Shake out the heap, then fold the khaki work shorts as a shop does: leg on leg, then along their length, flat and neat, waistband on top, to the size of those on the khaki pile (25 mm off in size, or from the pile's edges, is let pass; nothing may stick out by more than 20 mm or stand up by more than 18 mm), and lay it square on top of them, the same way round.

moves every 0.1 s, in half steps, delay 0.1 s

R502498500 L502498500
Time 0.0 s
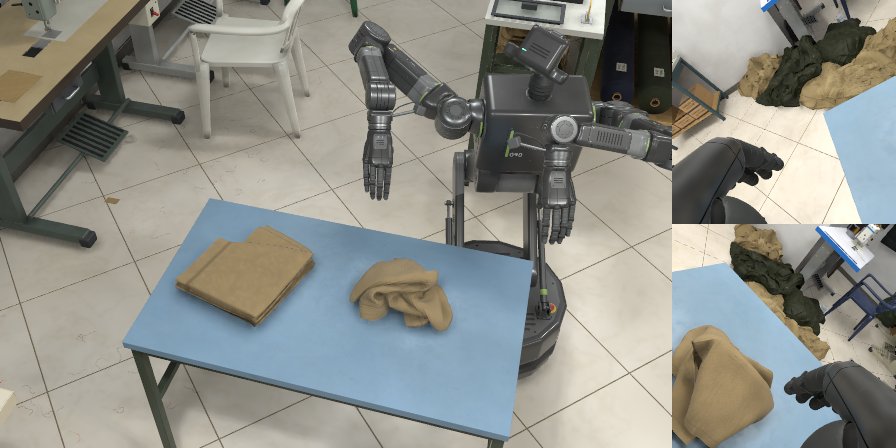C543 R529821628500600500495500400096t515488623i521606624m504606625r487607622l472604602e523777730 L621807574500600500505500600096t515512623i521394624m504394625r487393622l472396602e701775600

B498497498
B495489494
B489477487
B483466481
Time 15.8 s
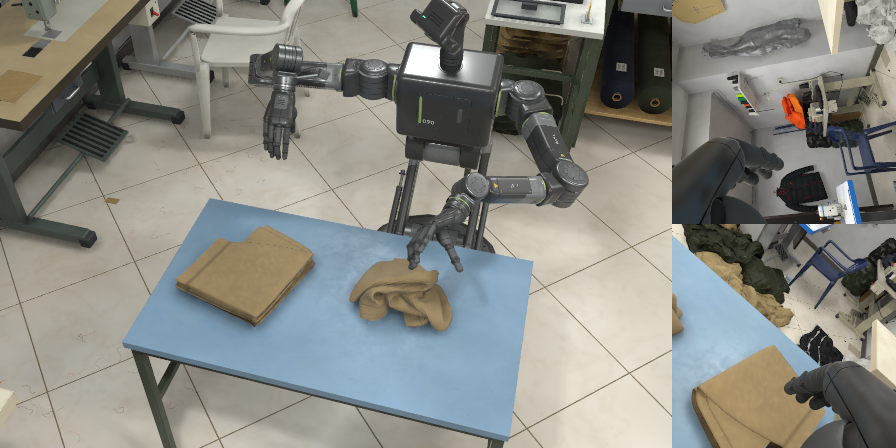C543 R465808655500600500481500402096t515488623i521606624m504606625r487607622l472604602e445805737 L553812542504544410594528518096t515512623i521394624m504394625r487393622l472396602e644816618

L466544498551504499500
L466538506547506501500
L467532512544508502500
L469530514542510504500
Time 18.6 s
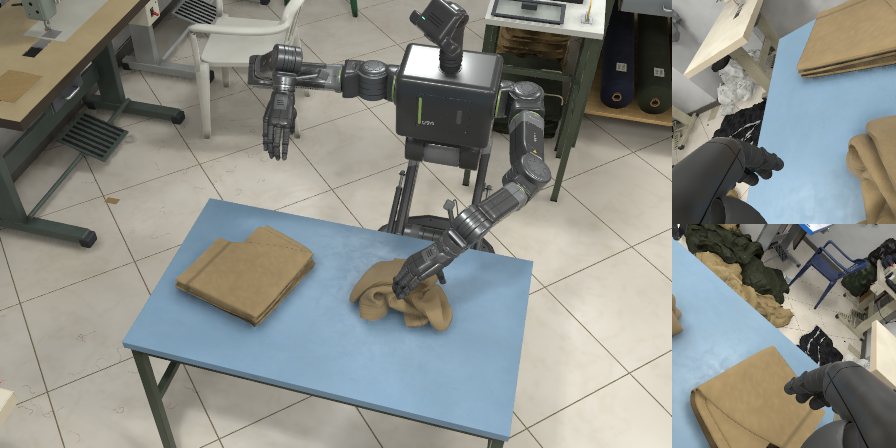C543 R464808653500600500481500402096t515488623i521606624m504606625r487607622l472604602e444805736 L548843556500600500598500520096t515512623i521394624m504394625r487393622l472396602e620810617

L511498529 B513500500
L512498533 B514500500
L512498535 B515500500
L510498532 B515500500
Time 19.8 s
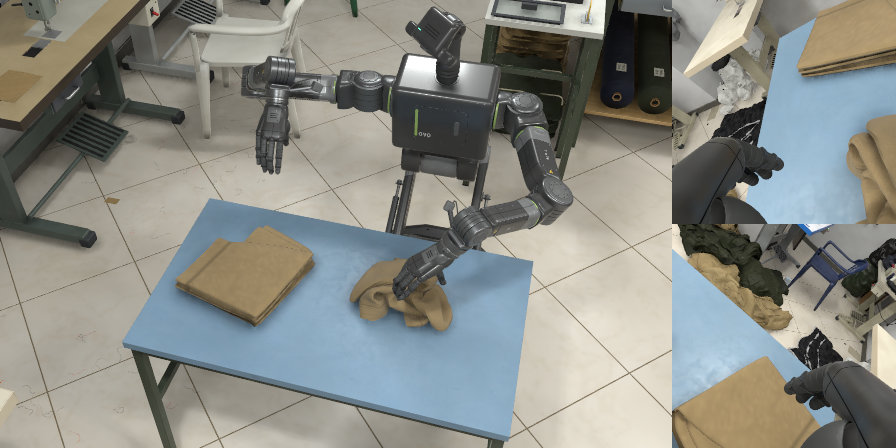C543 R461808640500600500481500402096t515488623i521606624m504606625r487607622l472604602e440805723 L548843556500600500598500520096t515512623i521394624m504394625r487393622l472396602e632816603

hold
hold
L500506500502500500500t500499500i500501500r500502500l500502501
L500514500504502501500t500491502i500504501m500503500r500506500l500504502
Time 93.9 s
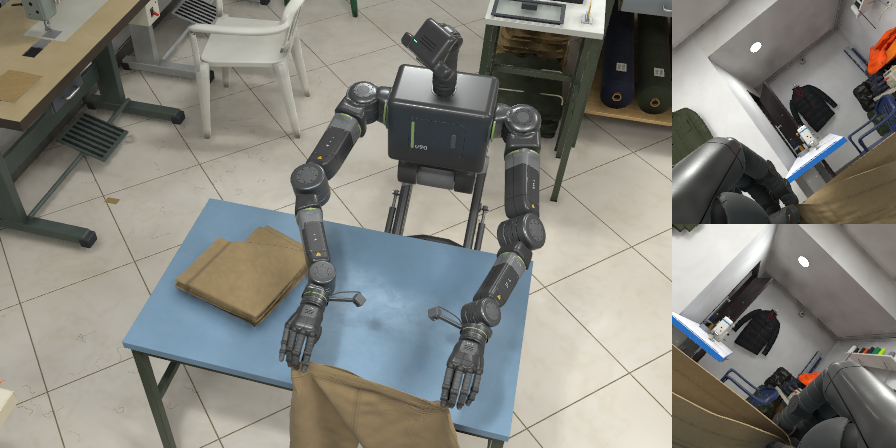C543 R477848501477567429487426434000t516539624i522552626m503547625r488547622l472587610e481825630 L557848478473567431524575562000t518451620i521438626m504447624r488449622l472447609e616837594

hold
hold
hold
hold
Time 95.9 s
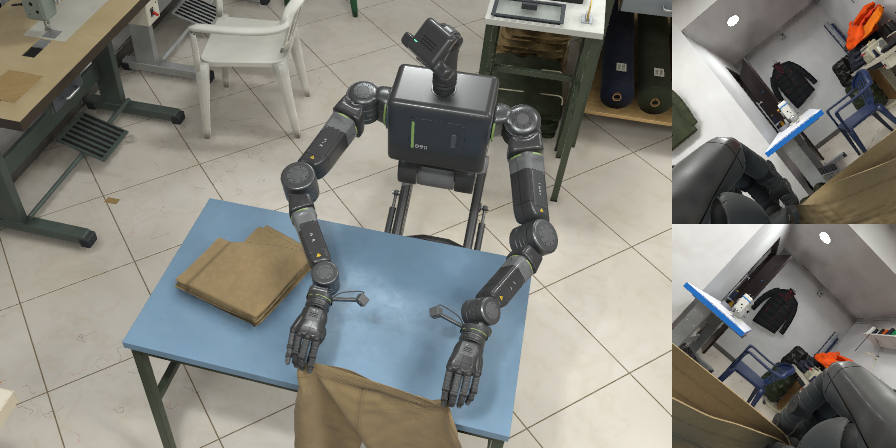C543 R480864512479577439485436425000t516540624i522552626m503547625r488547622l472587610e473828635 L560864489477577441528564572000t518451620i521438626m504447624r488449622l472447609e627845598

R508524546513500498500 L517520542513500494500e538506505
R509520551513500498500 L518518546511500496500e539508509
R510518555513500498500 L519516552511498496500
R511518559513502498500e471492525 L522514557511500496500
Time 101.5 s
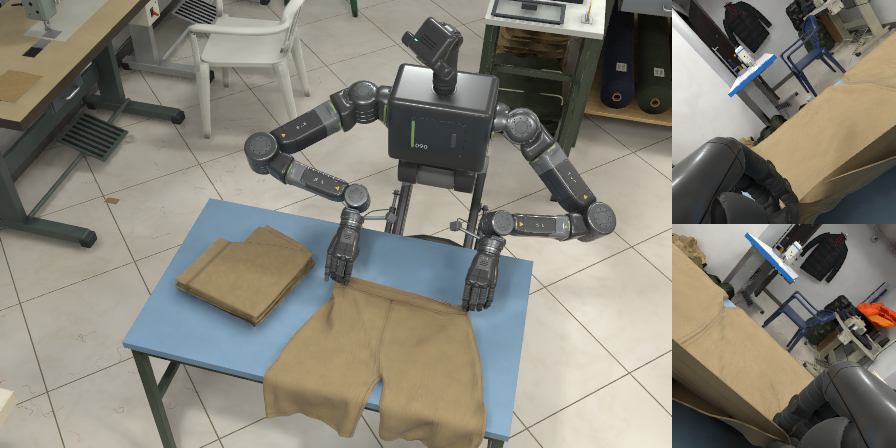C543 R502874589484593468481465408000t516540624i522553626m503547625r488547622l472587610e446827666 L583874566487594468534534587000t518451620i521438626m504447624r488449622l472447609e673854622

B496500500
B484500500
B469500500
B456500500
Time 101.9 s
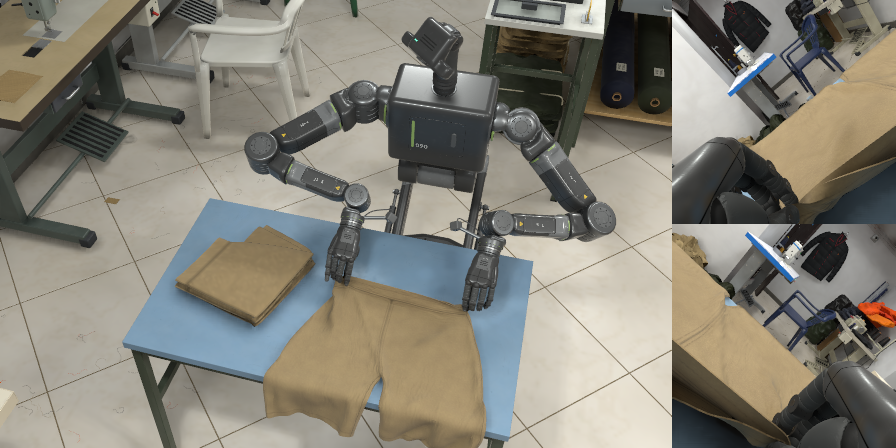C543 R503875591484593468481465408000t516540624i522553626m503547625r488547622l472587610e447827669 L584874567487594469534534588000t518451620i521438626m504447624r488449622l472447609e674854625

B446500500
B442500500
B443500500
B450500500
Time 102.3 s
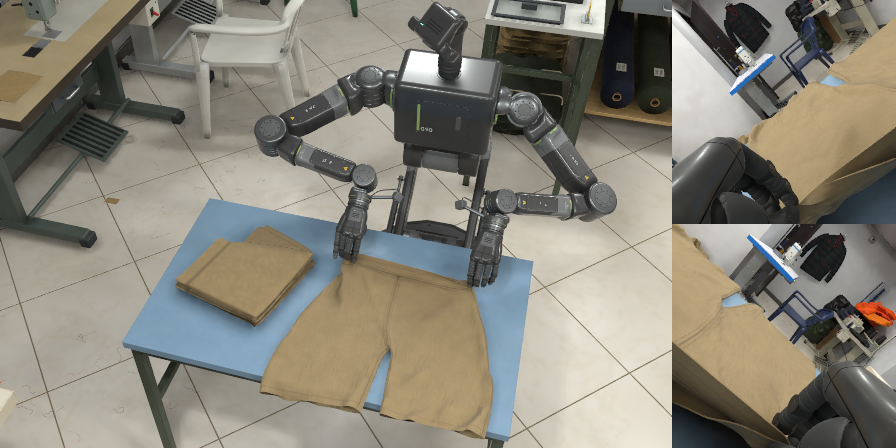C543 R509874613484593467481465408000t516540624i522553626m503547625r488547622l472587610e453827690 L590873590487594468534534587000t518451620i521438626m504447624r488449622l472447609e680854646

B459500500
B473500500
B488500500
hold
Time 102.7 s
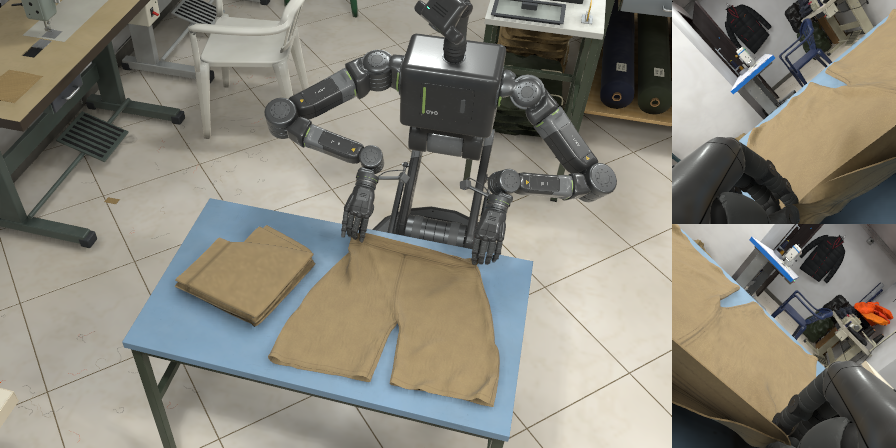C543 R514874631484593467481464409000t516540624i522553626m503547625r488547622l472587610e458827707 L595873608487594468534535587000t518451620i521438626m504447624r488449622l472447609e685854663

hold
hold
hold
hold
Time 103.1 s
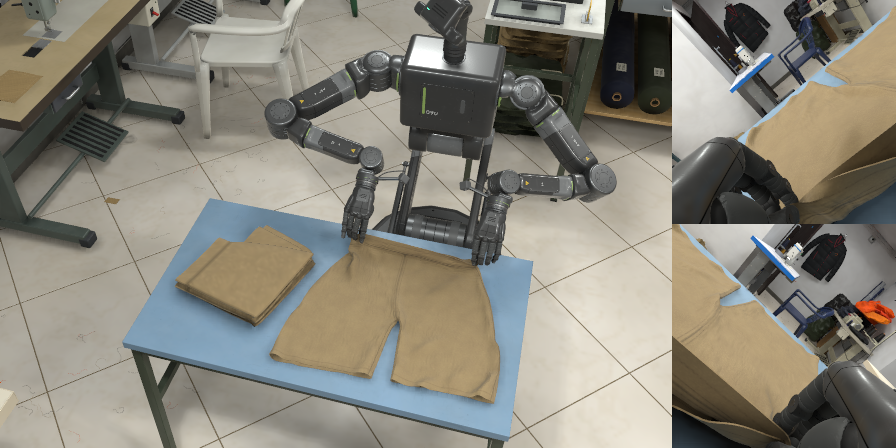C543 R514875630484593468481465408000t516540624i522553626m503547625r488547622l472587610e458827707 L595874606487594468534534588000t518451620i521438626m504447624r488449622l472447609e685854663

hold
hold
hold
hold
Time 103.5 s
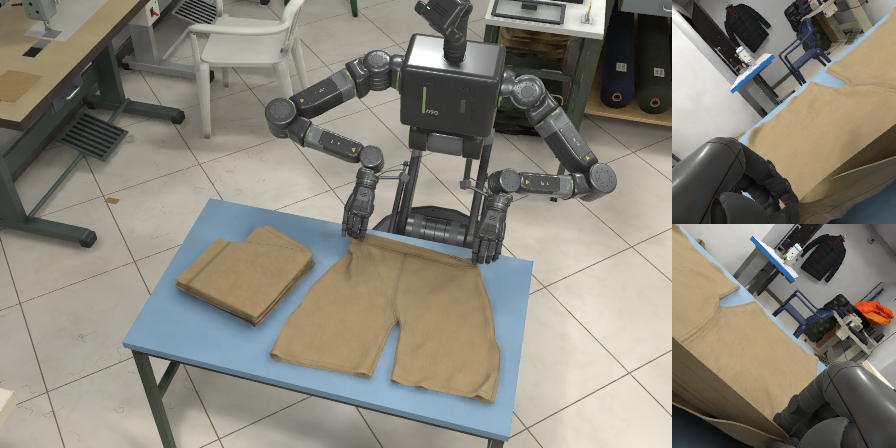C543 R514874630484593468481465408000t516540624i522553626m503547625r488547622l472587610e458827708 L595874607487594468534534587000t518451620i521438626m504447624r488449622l472447609e685854663

hold
R503502507502500500500 L503500507502500498500
R504506511504500499500 L504506511504500499500
R505510515509500498500 L505510515507500497500
R505514519511500498500 L507514518507500495500
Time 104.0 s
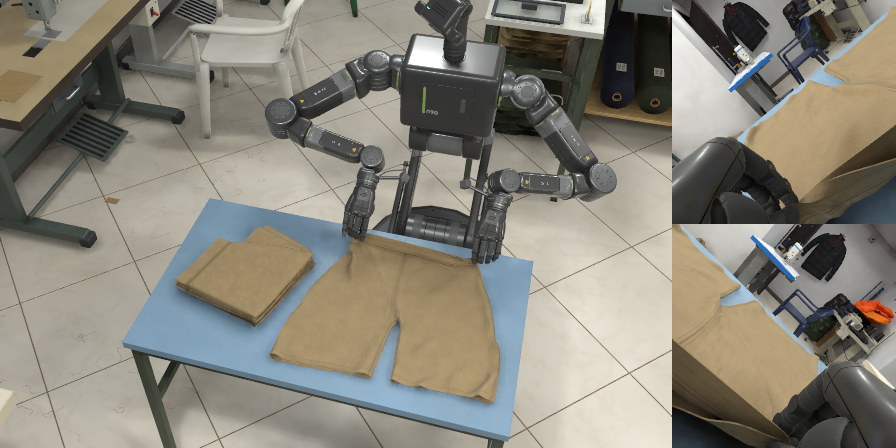C543 R514875631484593468481466408000t516540624i522553626m503547625r488547622l472587610e458827707 L595874608488594469534533588000t518451620i521438626m504447624r488449622l472447609e685854664

R506516522511498498500 L508516520509500496500
R508518524511498498500 L508518520509500496500
R508518524511500498500 L508518520511500496500
R508516524513500498500 L508518522511500496500
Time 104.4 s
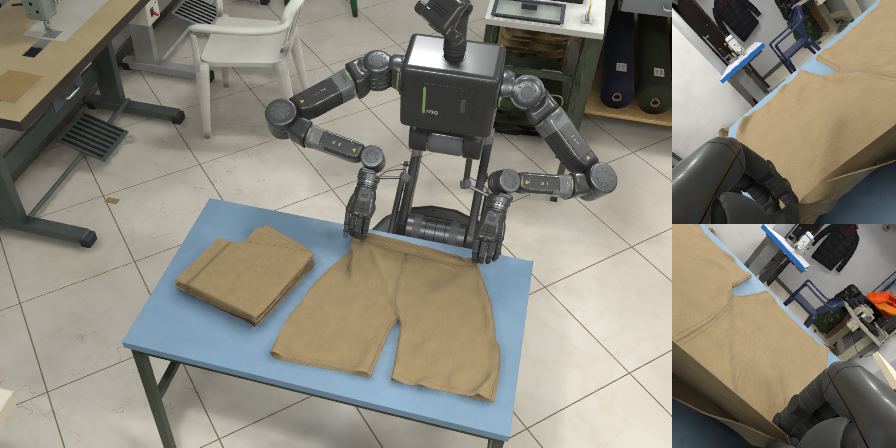C543 R516878635486596475481472406000t516540624i522553626m503547625r488547622l472587610e458828708 L596877611490596474535527589000t518451620i521438626m504447624r488449622l472447609e685854664

R508516522513500496500 L508516522509500496500
R506514522511498496500 L508516520509500496500
R505514519509498498500 L509514516509500496500
R503510515506500499500 L508512514
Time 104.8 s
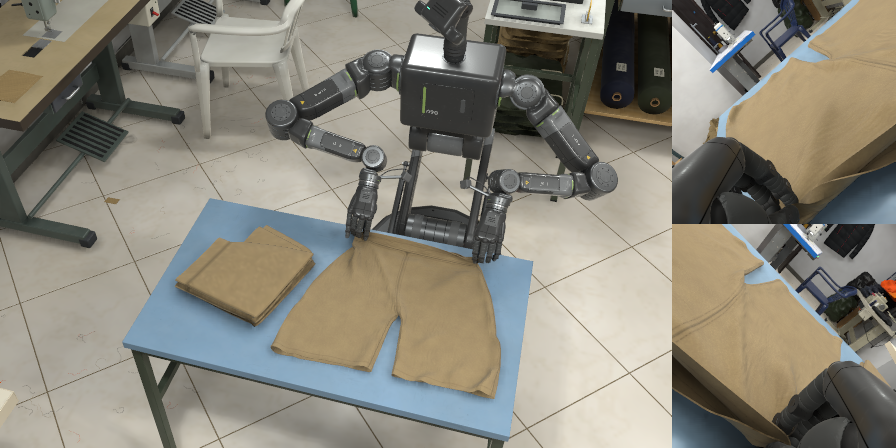C543 R517881639487598482480479404000t516540624i522553626m503547625r488547622l472587610e458828708 L598881615492598480536521591000t518451620i521438626m504447624r488449622l472447609e686855665

R504508511504500499500
L504504503502500498500
R499500504
hold
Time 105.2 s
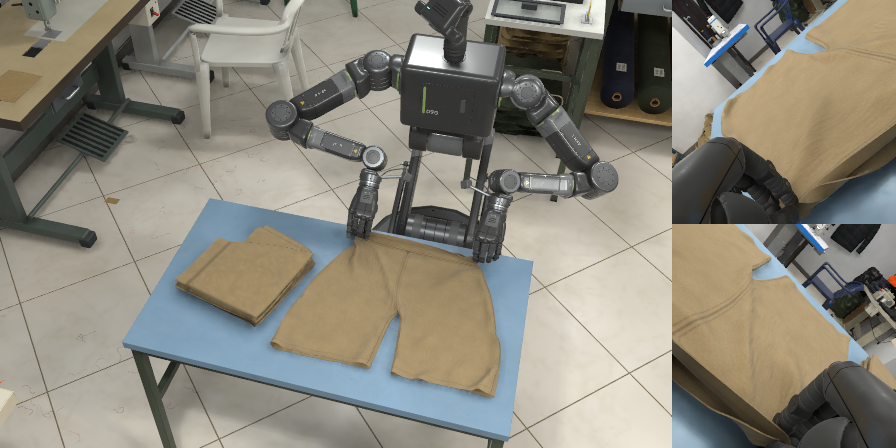C543 R518883641488598484480482404000t516540624i522553626m503547625r488547622l472587610e458829708 L598883617493598483536518591000t518451620i521438626m504447624r488449622l472447609e687855666

hold
hold
R499500504t505538478i496474487m502489493l499500500 L502502502t502472483i499527489m501508496
R499500506t502525489i497484493m502496496r499503500l500489502 L504502503t500487494i499518494m500503498r500497500l500497500
R499500508t499502499i499502499m501508500r499509500l501480500 Lt497509502i500506498m500495500r500492500l500493500
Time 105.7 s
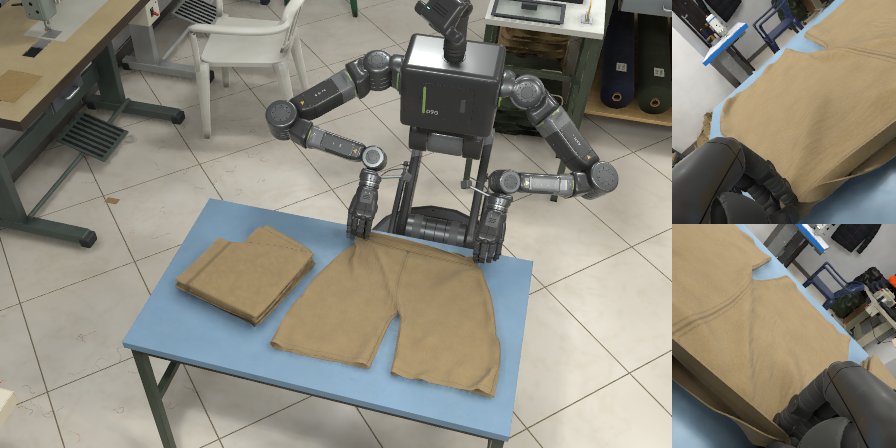C543 R518883641488598484480482404000t516540624i522553626m504548626r488547622l472585610e458829708 L598883617493598484536518591000t518451620i520438627m504447624r488449622l472447609e687854666

R497498507t498499501m500506500r500503499l501476499 L506500503t497514504i501504499m500495501
R497498507t498492501i503507499m499511500r500507500l500488498 Lt496522504i501499499m500489501r500491500l500491500
Rt498494501i501501498m499506500r500505500l500494498 L503498505t497514503i500500499m500495501r500497500l500496500
R501498506t498490500i500507498m500509499r500509500l500503499 Lt498514500i500494499m500493500r500493500l500492500
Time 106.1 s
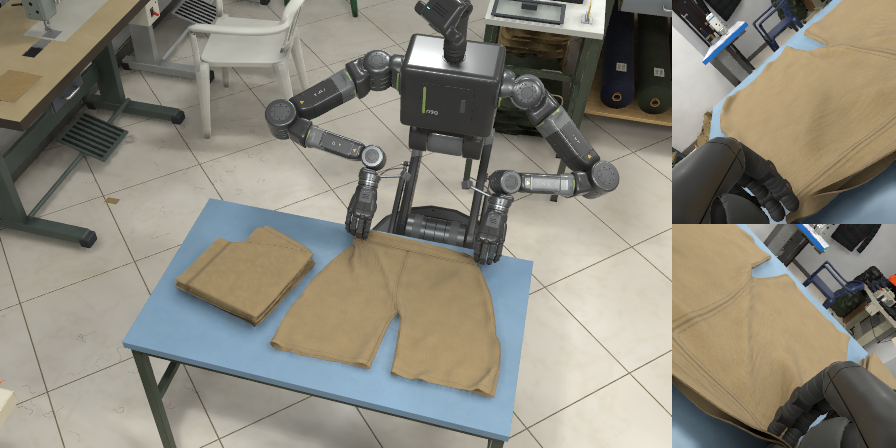C543 R517883642488598485480482404006t515537624i521558626m504557625r488554621l472562610e458829709 L599883617494598484536517592013t515467624i521439626m504439625r488439622l472438609e687854666

R501498506t500497500i500501500m500502500r500505500l500501499 L503496507t500501500i500498500m500499500r500498500l500497500
R502498513t500494500i500507501m500506500r500509500l500507500 L504496511t500502500i500494501m500496500r500494500l500494500
R503498517t501498500i500503501m500503501r500505500l500504500e498494502 L505498515t501499500
R505496519t500494500i500506500m500506500r500508500l500507500 L505498519t500502500i500496500m500496500r500495500l500496500
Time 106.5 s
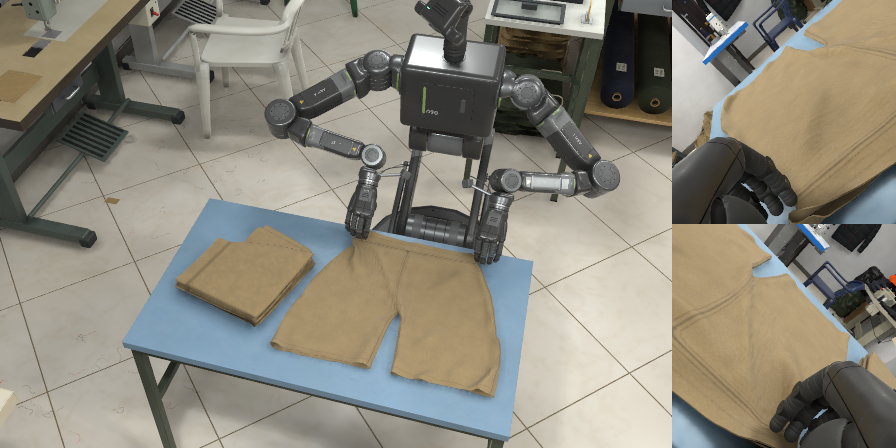C543 R517883643488598485480482404018t515530624i521563625m504564625r487563621l472566609e457829710 L600883619494598484536517592024t515473625i521435626m504434625r488434622l472432609e688854667

R505494519t500499500i500501500m500501500r500502500l500502500 L506496520t500500499i500499500m500499500r500499500l500499500
R506496522t500496500i500504500m500504500r500504500l500504500 L508496522t500502500i500497500m500498500r500498500l501497500
R504498521t500498500i500502500m500502500r500501500l500502500 L508496522i500498500
R504496521t500496500i500504500m500504500r500504500l500504500 L506496520t500503500i500497500m500497500r500497500l500497500
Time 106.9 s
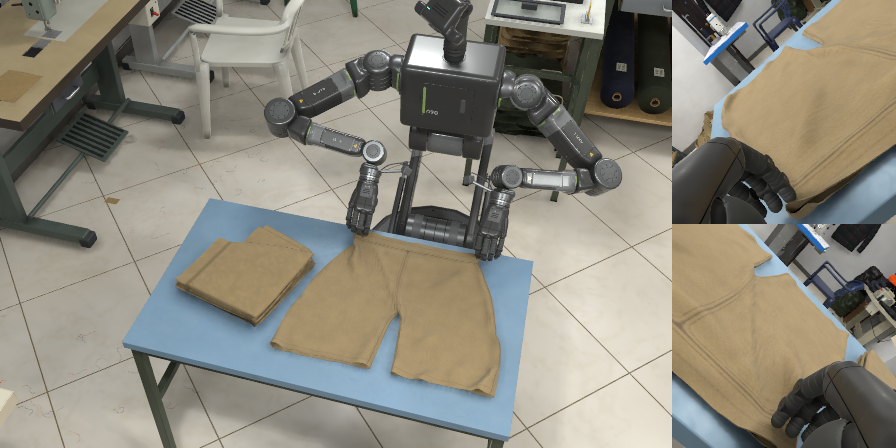C543 R518882647488598484480482404026t515526624i521567625m504568625r487568621l472570609e457828710 L601883622494598484536518591028t515474624i521432626m504432625r488431622l472429609e690854668

R503494519t500498500i500502500m500501500r500502500l500501500 L507492516m500498500
R501490514502500498500t500496500i500504500m500504500r500504500l500503500 L508490510t500503500i500497500m500497500r500497500l500497500
R499488508505500497500t500498500i500502500m500502500r500502500 L507488505504500499500i500498500l500498500
R496476501509500494500t500495500i500505500m500505500r500505500l501505500 L506478501511498496500t500505500i500496500m500495500r500496500l500495500
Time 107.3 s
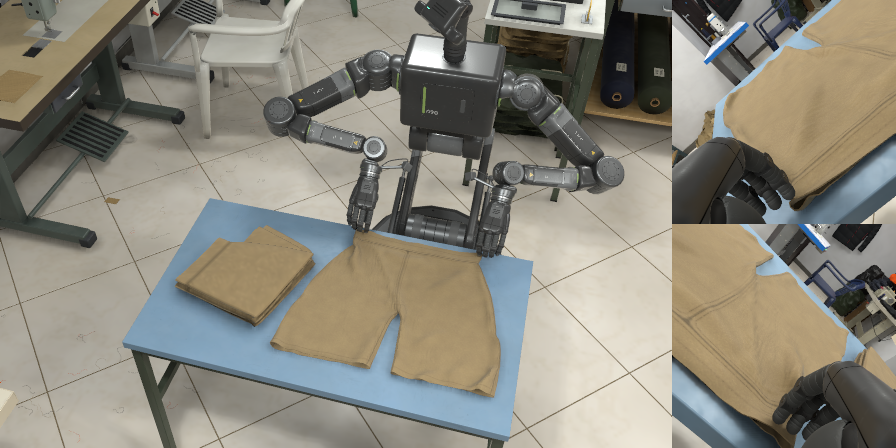C543 R519881650489598486480484403033t515523624i522571625m504571625r487572621l472573609e456829712 L603881625494599484536517592034t515477624i521428626m504429625r488428622l472426609e692853670

R492464499514498490500t500498500i499502500m500502500r500502500l501502500 L507464497515498495500t500502500i500499500m500498500r500498500l500498500e492478468
R488448498516498489500t500494500i499506500m500506500r500506500l500506500 L507448493518500493500t500506500i500495500m500494500r500494500l500495500
R488440500517498487500t500498500i500501500m500502500r500501500l500502500 L509440494518502493500t500502500i500498500m500499500r500498500l500499500
R486438499514498490500t500495500i500505500m500505500r500505500l500505500 L507436493513506494500t500505500i500495500m500495500r500495500l500495500
